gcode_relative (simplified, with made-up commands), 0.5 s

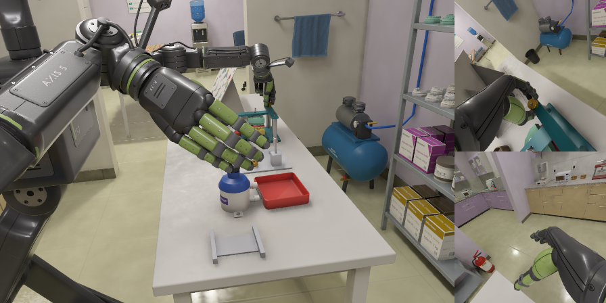R 418 -344 328, 73 18 -66, 24 -97 0, 96, tips 15 -12 123, 21 106 124, 4 106 125, -13 107 122, -28 104 102. L 654 482 120, 0 1 -100, -34 -94 -1, 19, tips 7 -30 124, 30 -60 125, 12 -68 125, -10 -41 72, -22 -40 65. Base. Camera 355 -784 497, 9 91 -41, 99 -13 -6

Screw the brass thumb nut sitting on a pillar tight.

T2 G91 G1 X0.0 Y0.0 Z0.0 A0.0 B0.0 C0.0 S26.5
T2 M100 (thumb) 16.0 2.1 0.2
T2 M100 (index) -13.1 -8.3 0.1
T2 M100 (middle) -14.1 5.7 0.2
